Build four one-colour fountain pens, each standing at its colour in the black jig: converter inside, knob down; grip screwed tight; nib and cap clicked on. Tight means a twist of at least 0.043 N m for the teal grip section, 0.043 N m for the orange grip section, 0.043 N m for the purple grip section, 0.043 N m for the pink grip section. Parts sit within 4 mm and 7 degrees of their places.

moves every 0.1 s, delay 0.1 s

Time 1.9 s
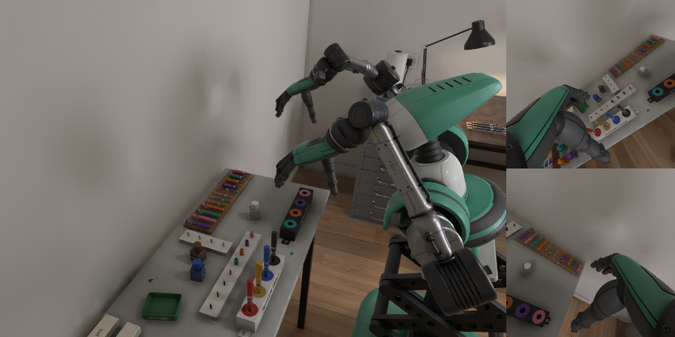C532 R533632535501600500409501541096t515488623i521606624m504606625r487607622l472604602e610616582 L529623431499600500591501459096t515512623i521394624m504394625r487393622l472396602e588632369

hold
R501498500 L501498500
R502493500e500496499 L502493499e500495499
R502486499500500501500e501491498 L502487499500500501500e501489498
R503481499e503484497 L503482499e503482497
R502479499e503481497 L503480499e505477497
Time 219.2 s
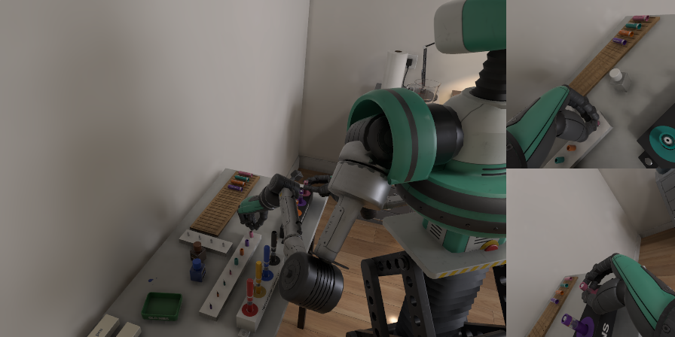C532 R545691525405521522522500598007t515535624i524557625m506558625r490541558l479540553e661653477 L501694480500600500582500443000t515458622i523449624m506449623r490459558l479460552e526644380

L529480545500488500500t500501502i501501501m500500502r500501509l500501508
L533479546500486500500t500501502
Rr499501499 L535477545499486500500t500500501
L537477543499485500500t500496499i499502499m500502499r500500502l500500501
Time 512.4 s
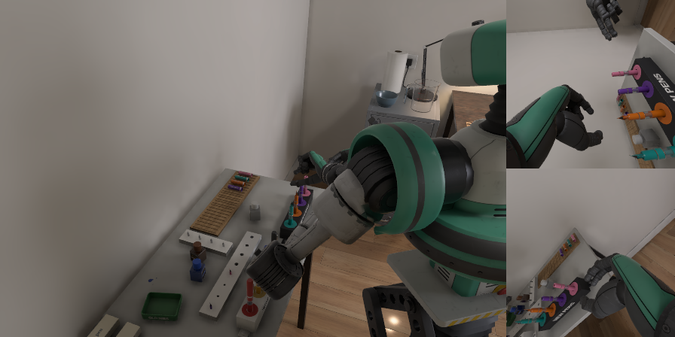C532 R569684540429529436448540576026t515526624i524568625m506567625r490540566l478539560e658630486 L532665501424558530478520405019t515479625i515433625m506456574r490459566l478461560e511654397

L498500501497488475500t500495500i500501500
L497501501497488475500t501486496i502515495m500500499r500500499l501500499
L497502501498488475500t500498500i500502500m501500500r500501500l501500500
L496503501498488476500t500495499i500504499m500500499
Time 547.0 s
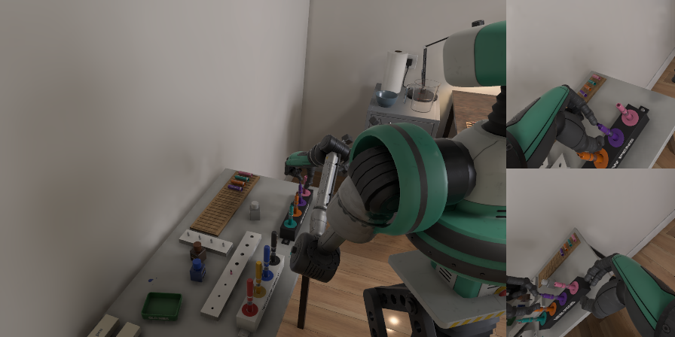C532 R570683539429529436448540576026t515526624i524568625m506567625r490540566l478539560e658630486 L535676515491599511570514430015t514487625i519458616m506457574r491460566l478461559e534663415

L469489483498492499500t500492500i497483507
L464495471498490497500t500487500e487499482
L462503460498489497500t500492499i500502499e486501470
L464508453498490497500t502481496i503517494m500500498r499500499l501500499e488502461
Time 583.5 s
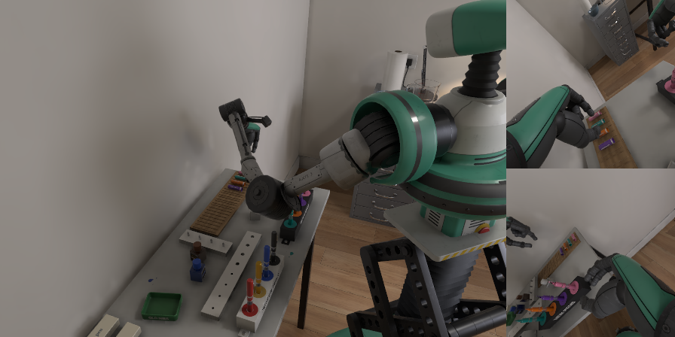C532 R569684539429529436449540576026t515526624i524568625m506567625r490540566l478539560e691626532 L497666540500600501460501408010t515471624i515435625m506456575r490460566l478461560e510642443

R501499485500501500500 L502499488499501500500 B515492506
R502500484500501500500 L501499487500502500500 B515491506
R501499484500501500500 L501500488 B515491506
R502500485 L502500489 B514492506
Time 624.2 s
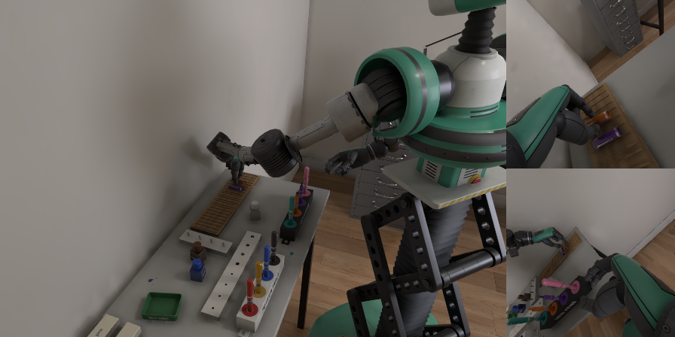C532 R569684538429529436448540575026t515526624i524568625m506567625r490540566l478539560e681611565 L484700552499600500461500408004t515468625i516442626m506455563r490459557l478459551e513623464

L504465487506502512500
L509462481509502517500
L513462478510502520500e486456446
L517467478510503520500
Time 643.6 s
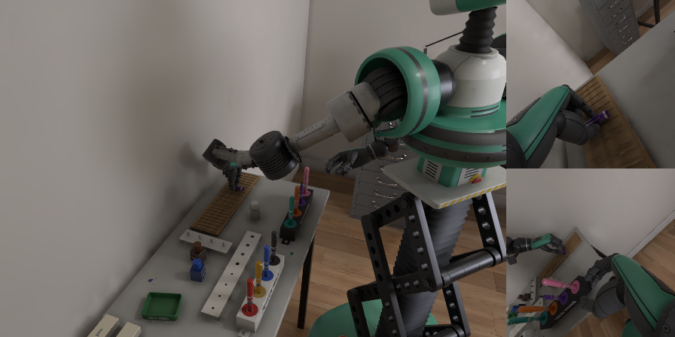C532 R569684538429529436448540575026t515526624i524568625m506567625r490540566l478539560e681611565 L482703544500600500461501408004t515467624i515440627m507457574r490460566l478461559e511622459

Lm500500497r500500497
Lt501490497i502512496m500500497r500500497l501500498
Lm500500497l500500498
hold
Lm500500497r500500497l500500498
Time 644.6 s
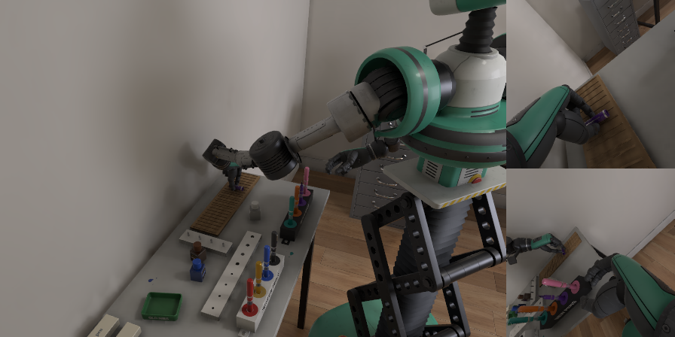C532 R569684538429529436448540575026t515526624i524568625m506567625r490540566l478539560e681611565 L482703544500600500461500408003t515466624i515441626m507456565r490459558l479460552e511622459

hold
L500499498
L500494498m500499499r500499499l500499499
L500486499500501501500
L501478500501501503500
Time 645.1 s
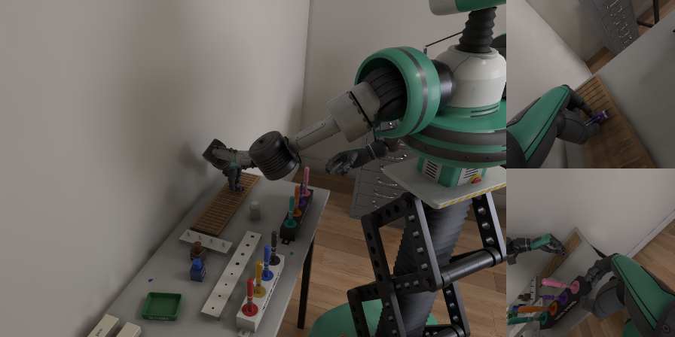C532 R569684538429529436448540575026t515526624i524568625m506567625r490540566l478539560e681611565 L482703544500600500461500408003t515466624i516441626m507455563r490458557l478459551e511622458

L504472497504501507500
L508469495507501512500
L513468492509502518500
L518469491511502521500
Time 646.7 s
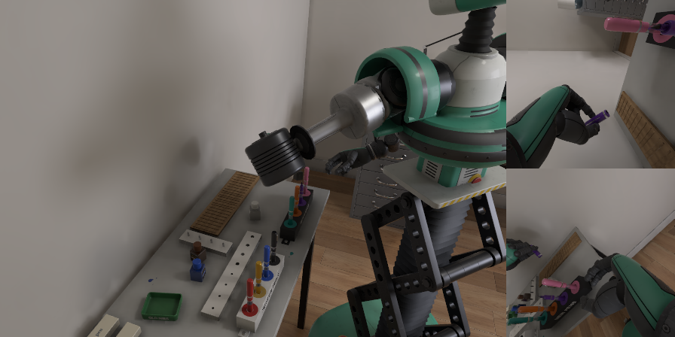C532 R569684538429529436448540575026t515526624i524568625m506567625r490540566l478539560e681611565 L505668533436564542449505414004t515466624i516441626m507455563r490458556l478458551e512601417

L536490482511502520500e570541462
L533493484510502518500
L531496486509502516500
L526500486506501514500e576519485
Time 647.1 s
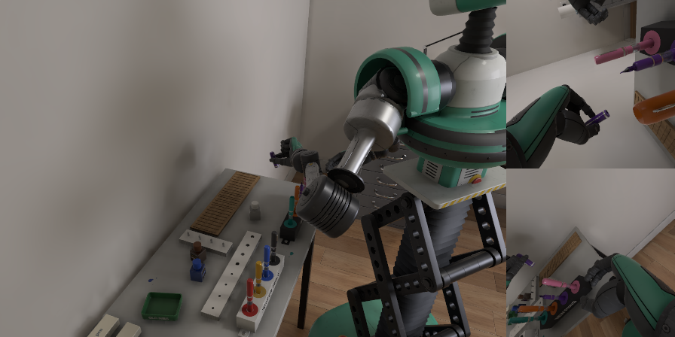C532 R569684538429529436448540575026t515526624i524568625m506567625r490540566l478539560e681611565 L518663525423537552446504416004t515466624i516441626m507455563r490458556l478458551e539618400

L523503487504501512500e512493492
L522502488505502510500e471480495
L521500489506502510500e468482498
L524505486506502511500e481491501
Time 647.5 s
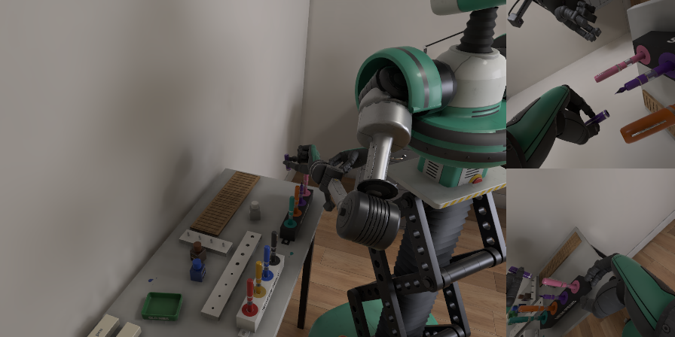C532 R569683538429529436448540575026t515526624i524568625m506567625r490540566l478539560e681611565 L529662519419519556444501417004t515466624i516441626m507455563r490458556l478458551e550618395

L529507482506502512500
L525508484505501510500
L514505491503500506500
L504503498
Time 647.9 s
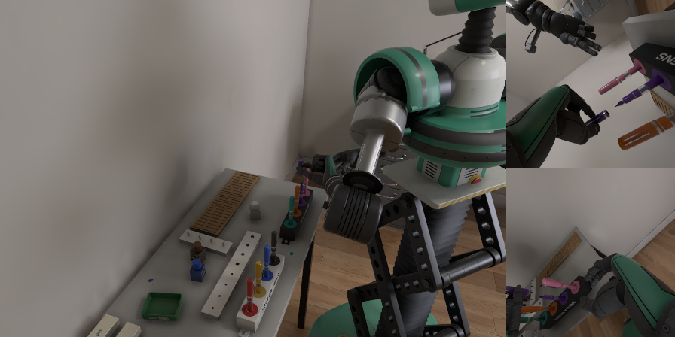C532 R569684538429529436448540575026t515526624i524568625m506567625r490540566l478539560e681611565 L539665513419503558442500419004t515466624i516441626m507455563r490458556l478458551e546616395

hold
hold
hold
L500502499501500500500
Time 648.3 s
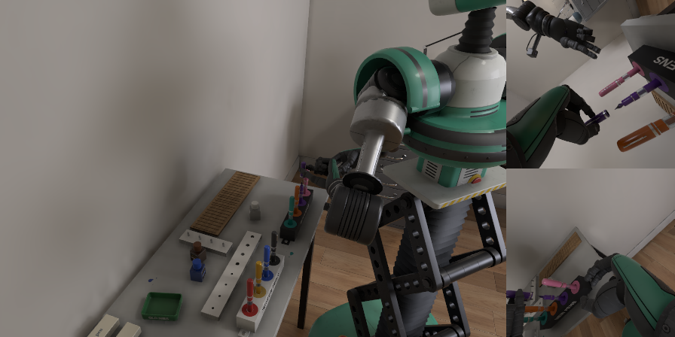C532 R569684538429529436448540575026t515526624i524568625m506567625r490540566l478539560e681611565 L540665512419500558442500419004t515466624i516441626m507455563r490458556l478458551e546616396

L500504499
L500509499501500500500
L500512500501500500500
L499515500
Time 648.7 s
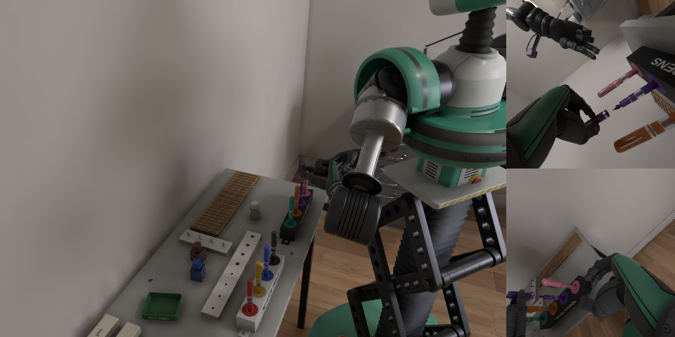C532 R569684538429529436448540575026t515526624i524568625m506567625r490540566l478539560e681611565 L540667512419500558442501419004t515466624i516441626m507455563r490458556l478458551e546617396

L500515500
L500514500
L500513500500500500500
L500512500
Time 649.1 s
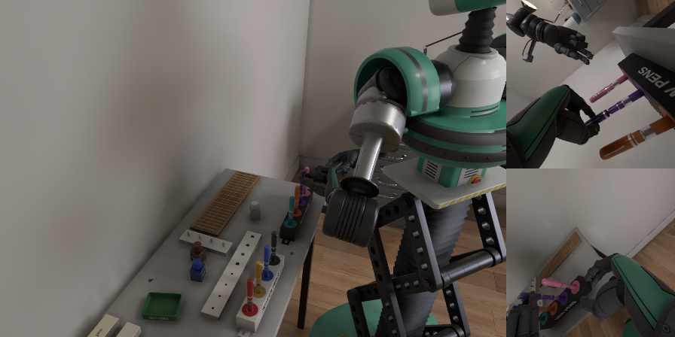C532 R569684538429529436448540575026t515526624i524568625m506567625r490540566l478539560e681611565 L540673512419499558442501419004t515466624i516441626m507455563r490458556l478458551e546621399

L500510500
L500508500
L500505500
hold
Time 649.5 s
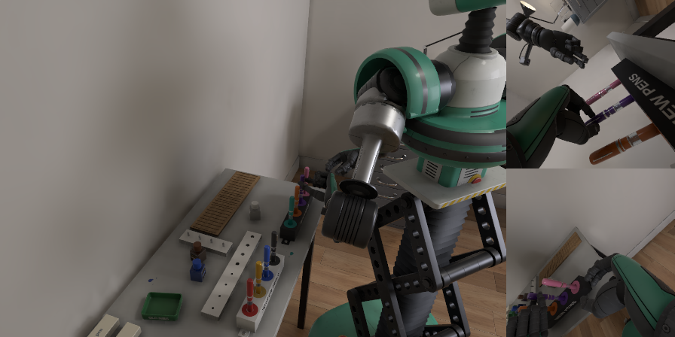C532 R569684538429529436448540575026t515526624i524568625m506567625r490540566l478539560e681611565 L540678512419499558442501419004t515466624i516441626m507455563r490458556l478458551e546623400

hold
hold
Lt501495499i501506499
Lt499500500i500501500
Lt500501500i500499500
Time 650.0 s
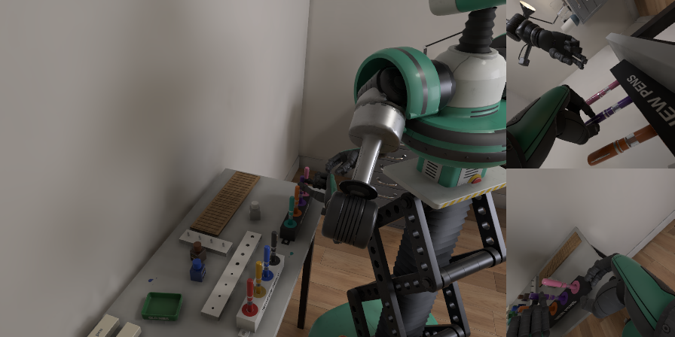C532 R569684538429529436448540575026t515526624i524568625m506567625r490540566l478539560e681611565 L540678512419499558442501419004t515467625i516440627m507455563r490458556l478458551e546623400

Lt500502500i500499500
Li500498500
Lt500502500i499497500
Lt500504500i499494499m500502503r500500503l500502503
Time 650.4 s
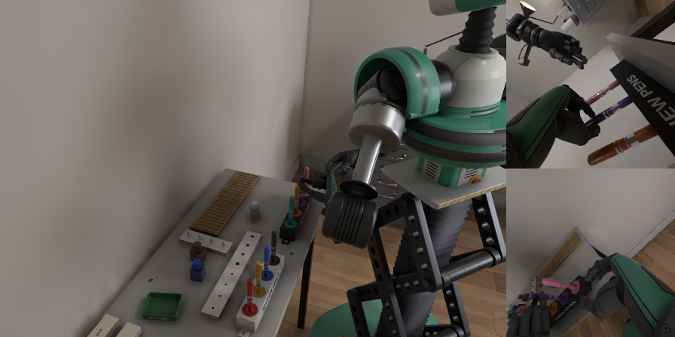C532 R569684538429529436448540575026t515526624i524568625m506567625r490540566l478539560e681611565 L540678512419499558442501419007t515469625i516439627m507455563r490458556l478458551e546623400

Lt500503500i499496499m500501504r500501504l500501503
Lt500501500i500498499m499501507r500503505l501502506
Lr500501506l501500504
Ll500500503
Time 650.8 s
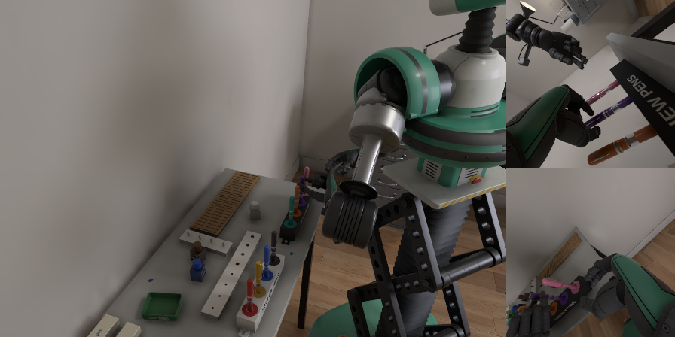C532 R569684538429529436448540575026t515526624i524568625m506567625r490540566l478539560e681611565 L540678512419499558442501419012t515472625i515434626m506456568r490460561l478460555e546623400

Li500501500m500500502r500499503l500500502
L500497500m500500502r500500502
L500492500m500500502
L500484499499500501500m500500502l500500501
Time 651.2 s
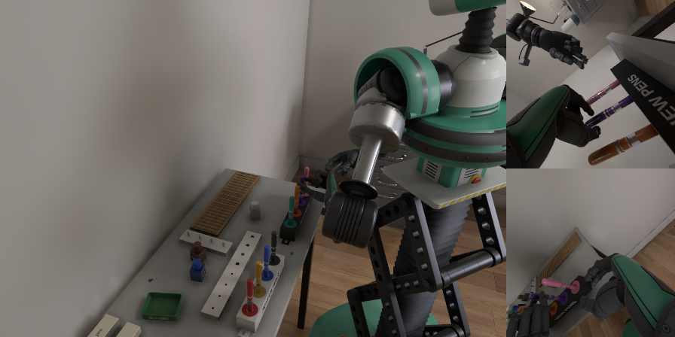C532 R569684538429529436448540575026t515526624i524568625m506567625r490540566l478539560e681611565 L540677512419499558442501419011t515471625i515435626m506457571r490460565l478460558e546623400

L499476499498500502500m500500502r500500501
L498475496493500505500m500500502e504481486
L495483492485500509500m500500502l501501501e512479482
L495494491483501510500e516484485
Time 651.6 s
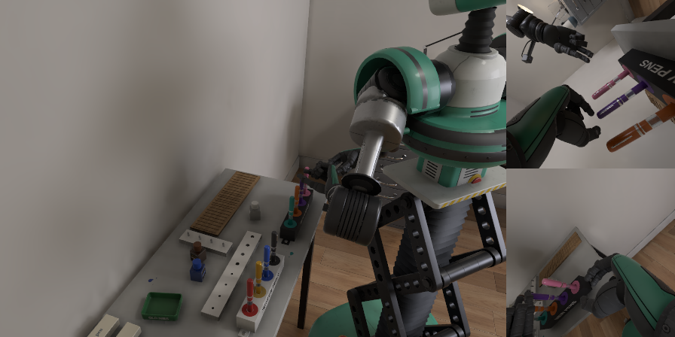C532 R569684538429529436448540575026t515526624i524568625m506567625r490540566l478539560e681611565 L539669511419499558442493419011t515471625i515435626m506457573r490460566l478460559e546618397

L496505494487501508500e513494492
L498511497493500504500
L499515499
L499515500
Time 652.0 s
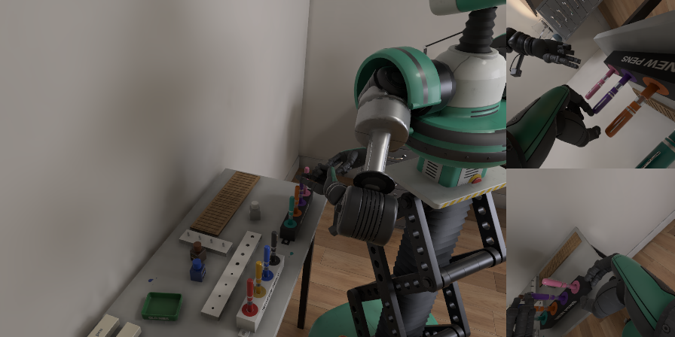C532 R569684538429529436448540575026t515526624i524568625m506567625r490540566l478539560e681611565 L537670509419500559443474422010t515471625i515435625m506457574r490460566l479461560e551614392

L500517498
L500517497498500499500
Li500497500
hold
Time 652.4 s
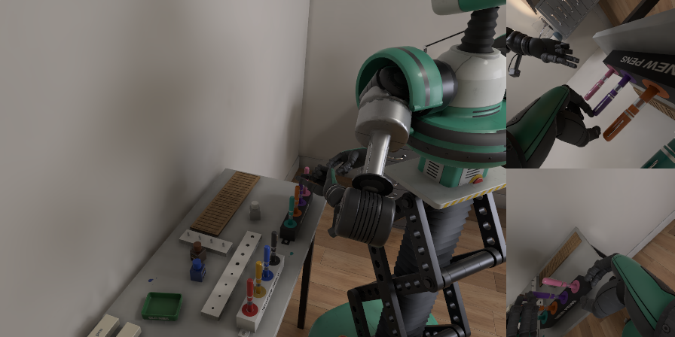C532 R569683538429529436448540575026t515526624i524568625m506567625r490540566l478539560e681611565 L537671509419497558444476421009t515471625i515438625m506457574r490460566l479461560e550616394

hold
Li500496501
L500516496i500495501
hold
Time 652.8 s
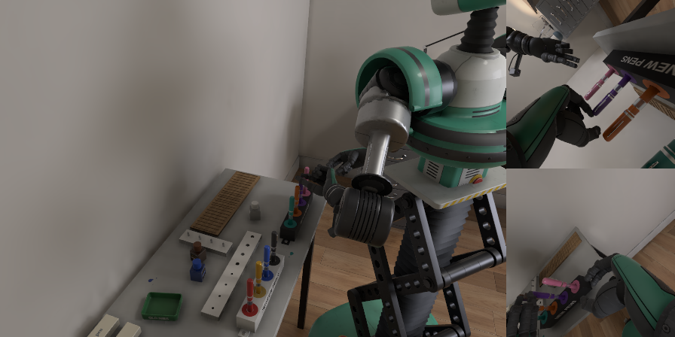C532 R569683538429529436448540575026t515526624i524568625m506567625r490540566l478539560e681611565 L537671509419497558444477421010t515471625i515437625m506457574r490460566l479461560e550616394

hold
hold
L500515496
L500512496t500505499i500490500
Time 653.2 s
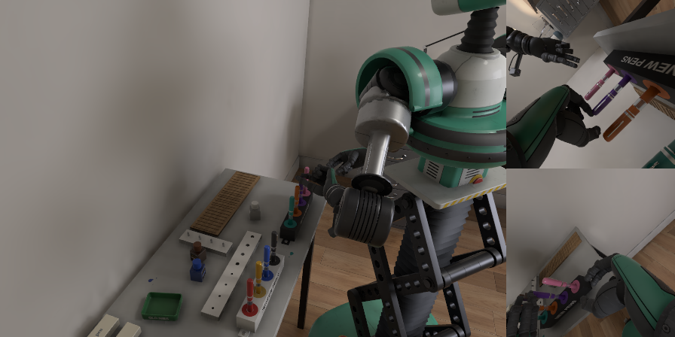C532 R569683538429529436448540575026t515526624i524568625m506567625r490540566l478539560e681611565 L537671509419497558444477421010t515471625i515436625m506457574r490460566l479461560e549616394

L500506496t500506500i500487500
L502495495i501487500
L505485494
L512478492
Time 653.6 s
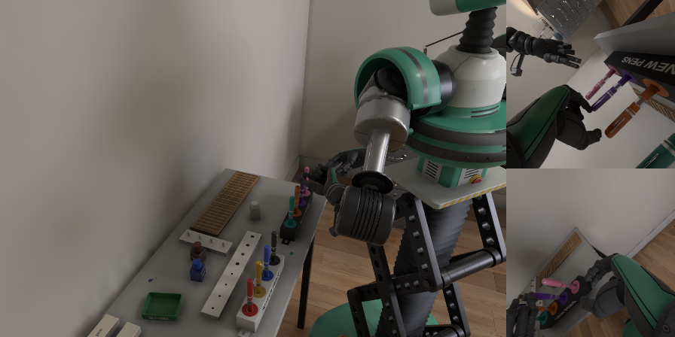C532 R569684538429529436448540575026t515526624i524568625m506567625r490540566l478539560e681611565 L538670508419500559443475422021t514477625i515424625m506457574r490460566l479461560e550614393

L519476489i500503500e488479494
L524478485i499506500e457478506
L526480482i499506500e445480515
L521485484e461487514
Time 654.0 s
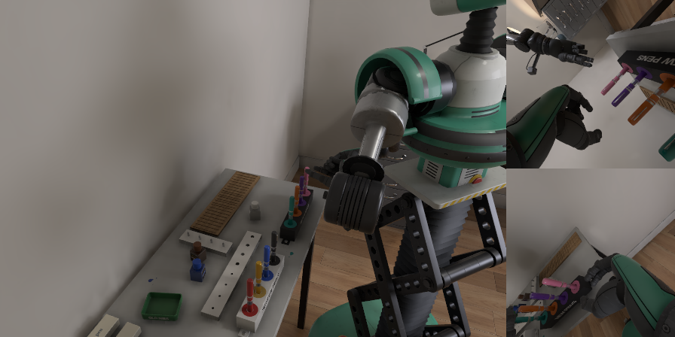C532 R569683538429529436448540575026t515526624i524568625m506567625r490540566l478539560e681611565 L546660503419500559443474422021t514477625i515426625m506457574r490460566l479461560e544606391

L515489489e480493508
L509494494i500501500e492498504
hold
hold
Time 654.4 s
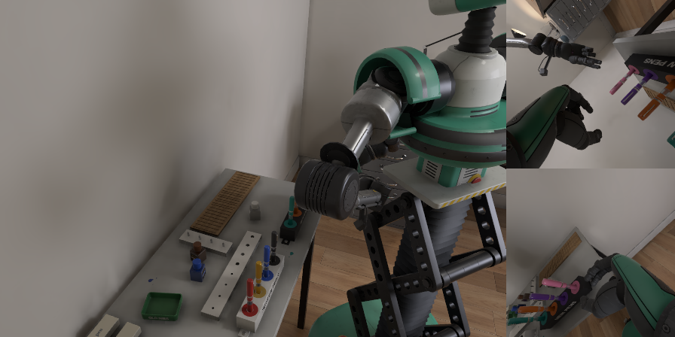C532 R569684538429529436448540575026t515526624i524568625m506567625r490540566l478539560e681611565 L551656498419500559443474422020t514477625i515428625m506457574r490460566l479461560e532602396

L500500500
hold
hold
hold
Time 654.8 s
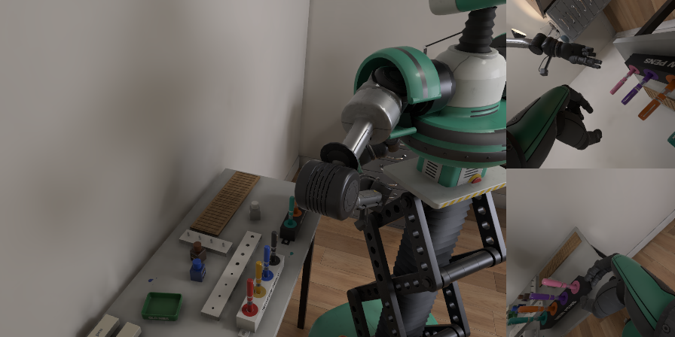C532 R569684538429529436448540575026t515526624i524568625m506567625r490540566l478539560e681611565 L552656498419500559443474422020t514477625i515428625m506457574r490460566l479461560e533602396

hold
hold
hold
hold
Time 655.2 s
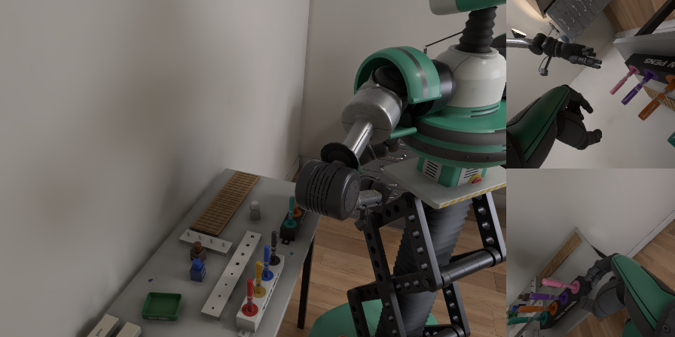C532 R569684538429529436448540575026t515526624i524568625m506567625r490540566l478539560e681611565 L552656498419500559443474422020t514477625i515428625m506457574r490460566l479461560e533602396

hold
hold
hold
hold
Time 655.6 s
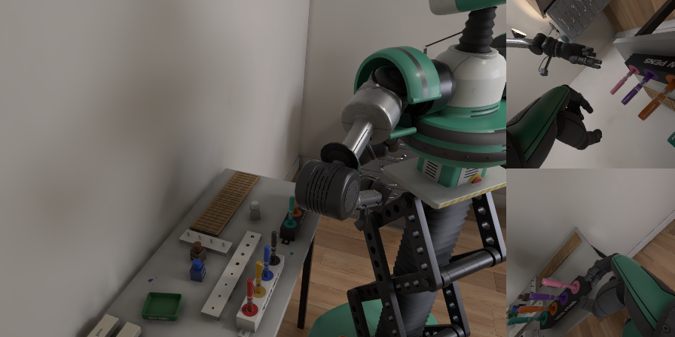C532 R569684538429529436448540575026t515526624i524568625m506567625r490540566l478539560e681611565 L552656498419500559443474422020t514477625i515428625m506457574r490460566l479461560e533602396

done
